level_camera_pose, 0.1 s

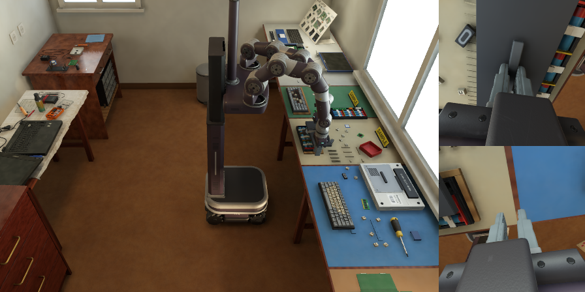R 549 1338 1469, 1 100 0, 3 0 -100, 20. L 609 1361 1685, 0 100 0, -100 0 -3, 13. Base. Camera 1435, 0 66 75, 100 0 0
R637834617501600500503500400020 L652840671500600500400500497013 B500500500

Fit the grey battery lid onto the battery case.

L651840671500600500400500497000
